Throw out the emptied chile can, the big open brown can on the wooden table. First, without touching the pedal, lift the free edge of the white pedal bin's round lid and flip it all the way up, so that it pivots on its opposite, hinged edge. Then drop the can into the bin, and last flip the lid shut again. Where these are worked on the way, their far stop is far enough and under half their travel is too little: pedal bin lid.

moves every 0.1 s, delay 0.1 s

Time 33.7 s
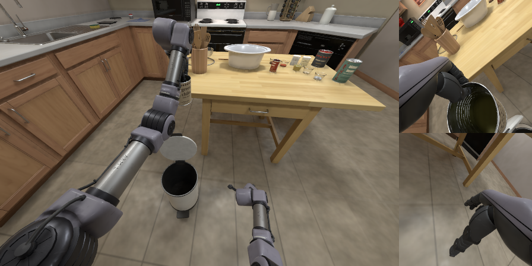C546 R564710323500600500575500567096t515488623i526605624m505606625r484606622l460602603e536615236 L477571414500600497476497403000t515459623i521448626m505446623r489450621l471450609e459576331 E548546

B466475521
B471479518
B477483514
B482486511
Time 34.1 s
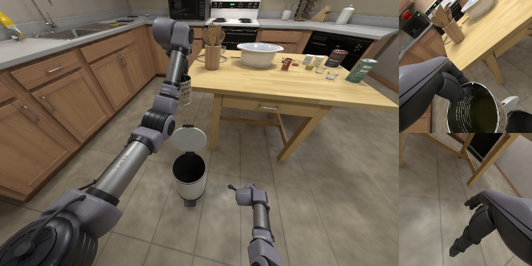C546 R564710322500600500575500567096t515488623i526605624m505606625r484606622l460602603e537615238 L477571414500600497476497403000t515459623i521448626m505446623r489450621l471450609e461576334 E548546

B488491507
B494495504
hold
hold
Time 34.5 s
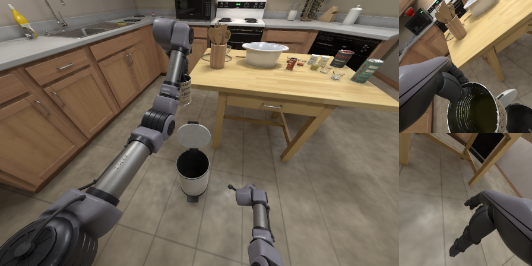C546 R564710322500600500575500567096t515488623i526605624m505606625r484606622l460602603e537615238 L477571414500600497476497403000t515459623i521448626m505446623r489450621l471450609e461576334 E548546

hold
hold
hold
hold
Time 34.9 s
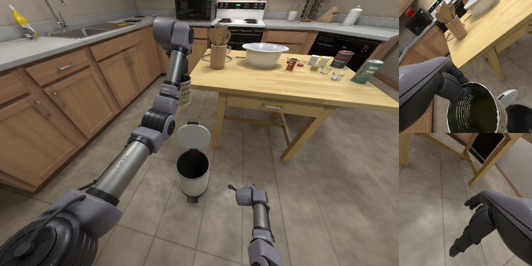C546 R564710323500600500575500567096t515488623i526605624m505606625r484606622l460602603e537615238 L477571414500600497476497403000t515459623i521448626m505446623r489450621l471450609e461576334 E548546

Li498522489
hold
hold
hold
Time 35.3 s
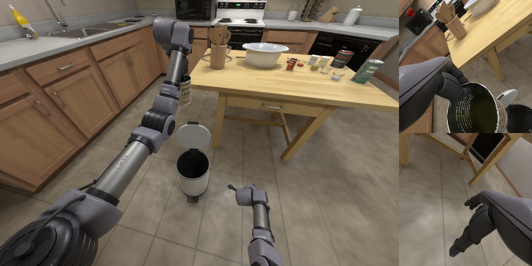C546 R564710323500600500575500567096t515488623i526605624m505606625r484606622l460602603e537615238 L477571414500600497476497403000t515459623i521448626m505446623r489450621l471450609e461576333 E548546

L501512496503499499500
L502526491507498499500
L503541485510497499500
L504549481512496498500
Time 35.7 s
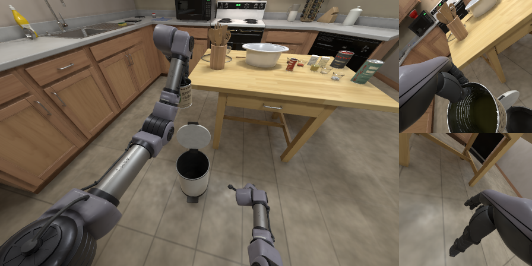C546 R564710323500600500575500567096t515488623i526605624m505606625r484606622l460602603e537615237 L477578412500600504478504403000t515459623i521448626m505446623r489450621l471450609e456593332 E548546

L505554479511496498500
L505554479508497498500
L505554481505496498500
L506554482502496498500
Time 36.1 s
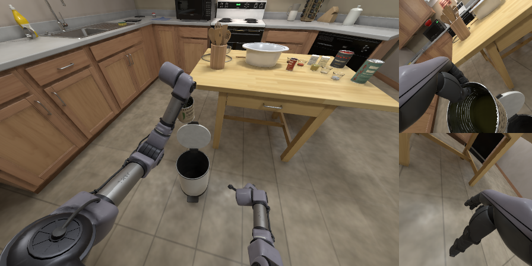C546 R564710323500600500575500567096t515488623i526605624m505606625r484606622l460602603e537615238 L479600404502598519483519403000t515459623i521448626m505446623r489450621l471450609e441618324 E548546

L507554480499496499500
L507552479497496500500
L507553479495495501500
L507552480494495501500
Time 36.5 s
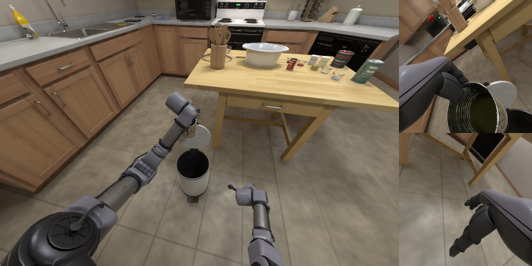C546 R564710323500600500575500567096t515488623i526605624m505606625r484606622l460602603e537615238 L482620396502598519489519402000t515459623i521448626m505446623r489450621l471450609e437629316 E548546

L506553483494496500500
L504552486495497500500
L502555491
L501557494
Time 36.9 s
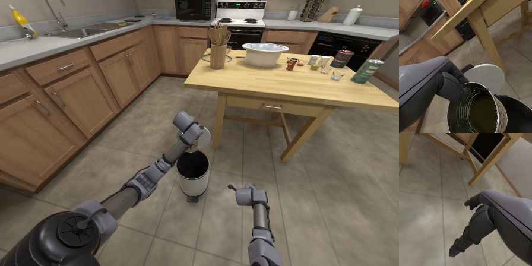C546 R564710323500600500575500567096t515488623i526605624m505606625r484606622l460602603e537615238 L484642389501599511495511401000t515459623i521448626m505446623r489450621l471450609e437639306 E548546

L500557496
L499556497
L500557499
L500556499
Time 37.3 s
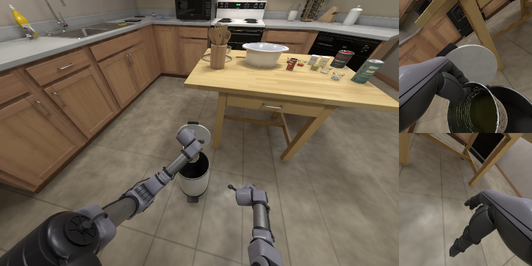C546 R564710323500600500575500567096t515488623i526605624m505606625r484606622l460602603e537615238 L484666387500600510495510401000t515459623i521448626m505446623r489450621l471450609e434646296 E548546

L500556499
L500555500
L500557500t505476488i498523488
L500557500t504481492i499518492m500503499r500501500
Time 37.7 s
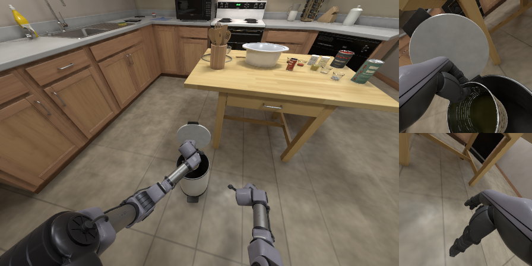C546 R564710323500600500575500567096t515488623i526605624m505606625r484606622l460602603e537615238 L484693386500600510495510401000t515459623i521448626m505446623r489450621l471450609e437650289 E548546

L500555501t501493498i500506498m500501500
L500553501t501500500i500499500m500499500r500499500
L500544501t500500499i500499500l500499500
L501535500t500500499i500499500m500499500l500498500
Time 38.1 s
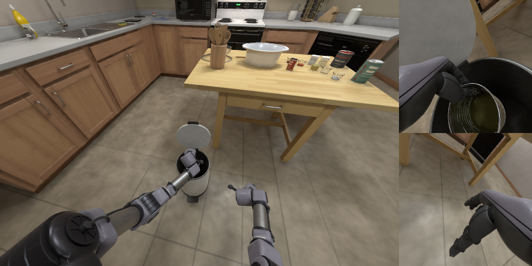C546 R564710323500600500575500567096t515488623i526605624m505606625r484606622l460602603e537615238 L484716386500600510495510401000t515461624i521446626m505445624r489450622l471450609e444649289 E548546

L500519501m500499500r500498500
Lt500501500i500498500m500497500r500496500l499496500
L500499501t501506500i501491499m500492500r499492500l499497499
Lt501511500i501486498m500489501r499491500l497486500
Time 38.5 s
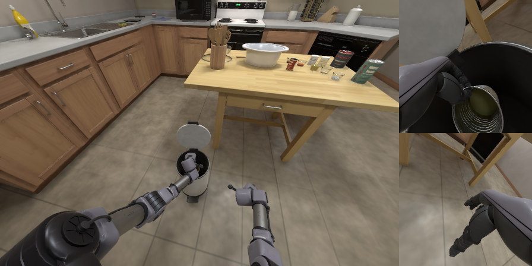C546 R564710323500600500575500567096t515488623i526605624m505606625r484606622l460602603e537615238 L484723386501599510495510401005t514463624i521444626m505443624r489447621l471447609e447648290 E548546

Lt501513500i501486499m500487501r499487500l497484500
Lt500509501
Li500497501r499491500l499493500
L500495500m500500501
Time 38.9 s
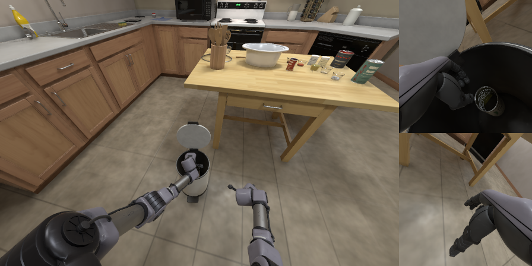C546 R564710323500600500575500567096t515488623i526605624m505606625r484606622l460602603e537615238 L484723386501599510495510401030t515475624i523430625m505430625r488434621l468432609e447648290 E548546

L500483499501500500500
L500469498503500500500
L500457498504500500500m500501500
L499450498504500500500
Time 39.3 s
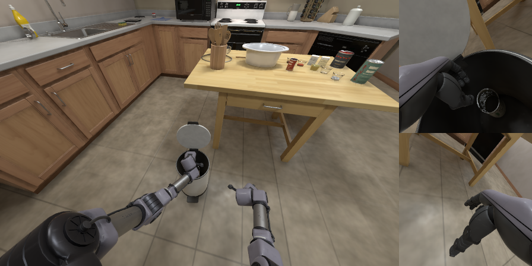C546 R564710323500600500575500567096t515488623i526605624m505606625r484606622l460602603e537615238 L484716386501599512495512401032t515476625i523430626m505430626r487430621l467429609e443650288 E548546

L500447498505500500500
L501445498505500500500
L501445499506500500500
L500445499506500500500
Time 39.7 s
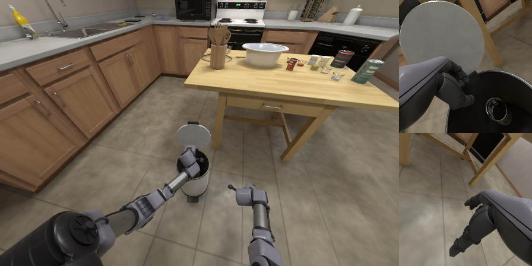C546 R564710323500600500575500567096t515488623i526605624m505606625r484606622l460602603e537615238 L484691385501598520495520402032t515476625i523430626m505430626r487430621l467429609e434652285 E548546

L500446499506500500500
L500445499507500500500
L500445501508500500500
L501447507508500500500
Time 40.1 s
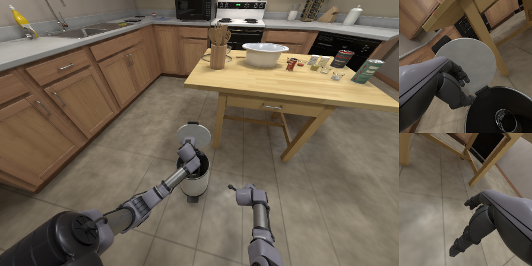C546 R564710323500600500575500567096t515488623i526605624m505606625r484606622l460602603e537615238 L484671385501596529495529404032t515476625i523430626m505430626r487430621l467429609e432651286 E548546

L501451518508500500500
L501456530508499500500
L502463538507499500500
L502469538506500500500
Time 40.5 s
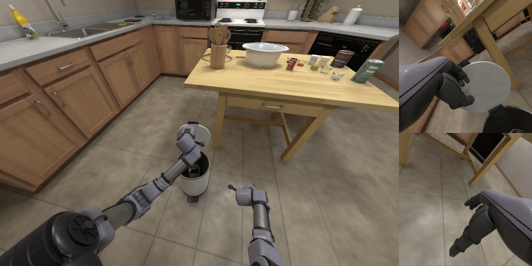C546 R564710323500600500575500567096t515488623i526605624m505606625r484606622l460602603e537615238 L485651392501592540496540408032t515476625i523430626m505430626r487430621l467429609e433647294 E548546

L501477531505500500500
L500485521504500500500
hold
L500499502
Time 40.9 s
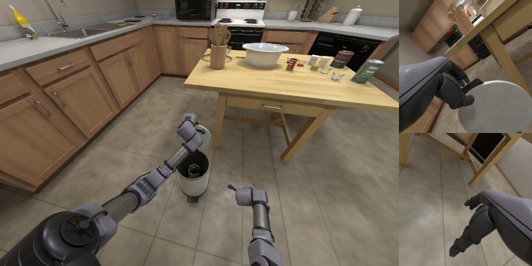C546 R564710323500600500575500567096t515488623i526605624m505606625r484606622l460602603e537615237 L485640406501589546496546411032t515476625i523430626m505430626r487430621l467429609e437641303 E548546

hold
hold
L501500508501500499500
L501501515
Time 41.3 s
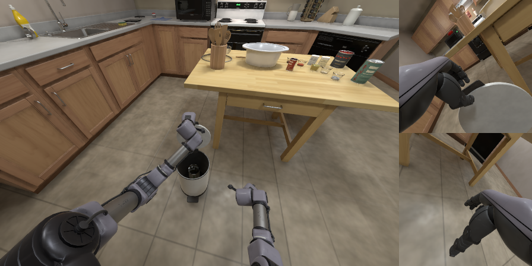C546 R564710323500600500575500567096t515488623i526605624m505606625r484606622l460602603e537615238 L485640406501588547496547412032t515476625i523430626m505430626r487430621l467429609e437641303 E548546

L500505517
L500509513500501500500
L500515506
L500517498
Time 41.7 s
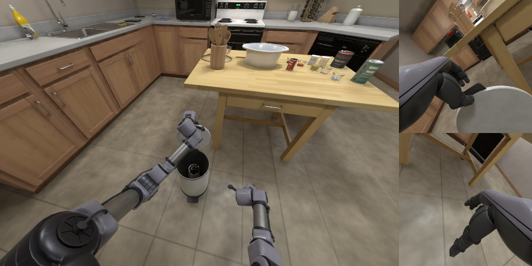C546 R564710323500600500575500567096t515488623i526605624m505606625r484606622l460602603e537615237 L486642412502588547496547412032t515476625i523430626m505430626r487430621l467429609e439639305 E548546

L500512488502500499500
L499504479503500499500
L499501468505500500500
L498503458507500500500
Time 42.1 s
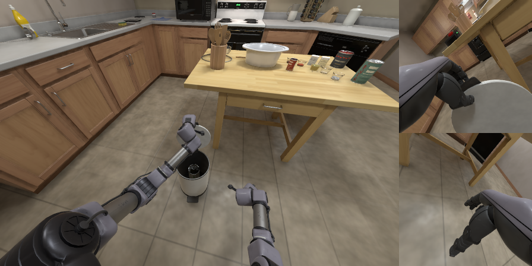C546 R564710323500600500575500567096t515488623i526605624m505606625r484606622l460602603e537615238 L485646408503587549496549413032t515476625i523430626m505430626r487429621l467429609e436642301 E548546

L498508450508500500500r500501500
L497512447508500500500
L498517447509500499500
L498520448510500499500
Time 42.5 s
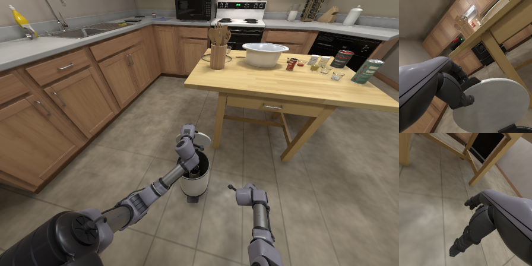C546 R564710323500600500575500567096t515488623i526605624m505606625r484606622l460602603e537615238 L484648389503581559496559419032t515476625i523430626m505430626r487429621l467429609e428651286 E548546

L498524450510500500500
L498529451511500500500
L498535455511500499500
L499540459511500499500
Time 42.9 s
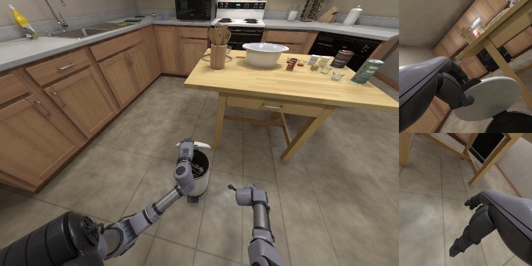C546 R564710323500600500575500567096t515488623i526605624m505606625r484606622l460602603e537615238 L483657368503571570497571429032t515476625i523430626m505430626r487430621l467429609e422657263 E548546

L499544465511501499500
L499548470511501499500
L500551475510501499500
L500554478509501499500
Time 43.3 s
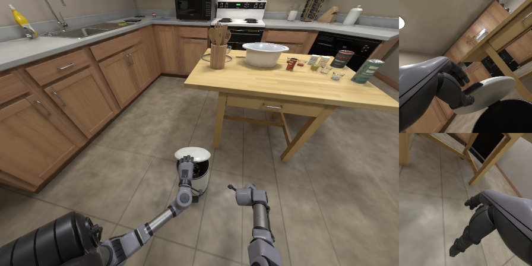C546 R564710323500600500575500567096t515488623i526605624m505606625r484606622l460602603e537615238 L483674353503558581498581442032t515476625i523430626m505430626r487430621l467429609e417657250 E548546

L500552483508501500500
L500549488507501500500
L501539494506500500500
L501529498504500499500
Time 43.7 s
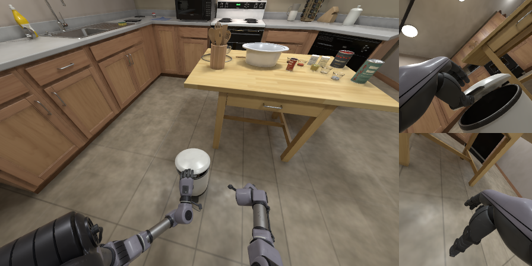C546 R564710323500600500575500567096t515488623i526605624m505606625r484606622l460602603e537615238 L482695345504547588498588453032t515477625i523430626m505430626r487430621l467429609e422657250 E548546

L501523499503500500500
L500519499502500500500
L500511500t500498499
hold
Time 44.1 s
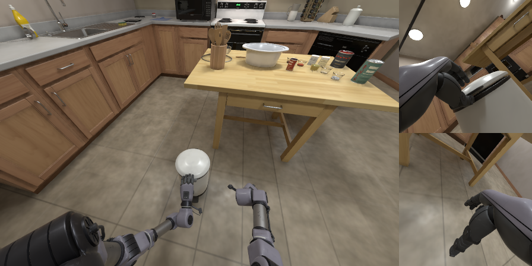C546 R564710323500600500575500567096t515488623i526605624m505606625r484606622l460602603e537615238 L483706344505542591498591459032t515477625i523430626m505430626r487430621l467429609e429658255 E548546

Lt500499500
Lt500501501
L499500498t500502501i500499500m500498500r500498500l500498500
L499500490t500504500i500496500m500496500r500496500l499496500
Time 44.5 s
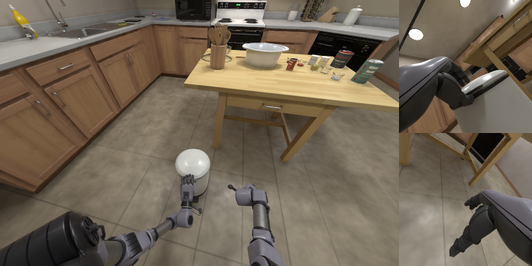C546 R564710323500600500575500567096t515488623i526605624m505606625r484606622l460602603e537615238 L483706344505542591498591458032t515477625i523430626m505430626r487430621l467429609e429658255 E548546

L499500479t500501500i500500499m500499500r500499500l500499500
L499500467t500503500i500497500m500497500r500498500l499497500
L498498459t500501500i500499500m500500499r500500501l500499500
L498491457t500504500i500496500m500496500r500496500l499496500
